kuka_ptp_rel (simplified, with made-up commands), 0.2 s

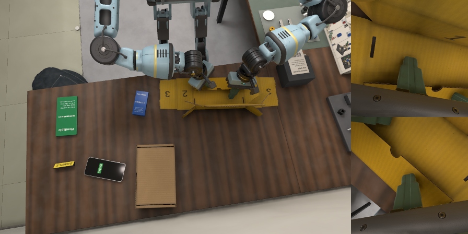R joints 89 15 -94 100 63 -61 40, 407 73 30, 5 39 -92, 74 -63 -23, 0. L joints 82 51 -88 115 48 -58 71, 461 174 17, 32 -24 -91, -7 -97 23, 0. Torso joints 430. Base. Camera 810 -111 1008, -26 3 -96, 8 100 1

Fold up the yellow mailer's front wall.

R: PTP_REL {A1 -0.09, A2 -0.03, A3 -0.03, A4 -0.17, A5 -0.04, A6 0.09, A7 -0.11}
L: GRIP(0.5)
